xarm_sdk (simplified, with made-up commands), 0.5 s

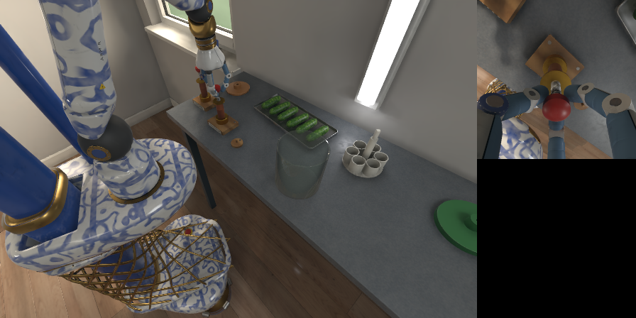R 383 198 157, 4 2 -100, 52 -85 0, 20, tips 0 -18 146, 16 9 146, -15 9 146. Base. Camera 234 -481 572, 18 64 -75, 93 -37 -9
arm.set_servo_cartesian([383.1, 197.5, 156.8, 179.9, -2.6, 31.4])
arm.set_gripper_position(118)
arm.move_thumb(0.0, -18.1, 146.4)
arm.move_index(15.9, 8.7, 146.2)
arm.move_middle(-15.1, 8.6, 146.4)
base.move(0.0, 0.0, 0.0)

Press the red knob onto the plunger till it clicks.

arm.set_servo_cartesian([383.7, 197.8, 152.4, 179.9, -2.6, 31.4])
arm.set_gripper_position(122)
arm.move_thumb(0.0, -19.1, 146.4)
arm.move_index(17.1, 8.8, 146.4)
arm.move_middle(-15.8, 8.7, 146.4)
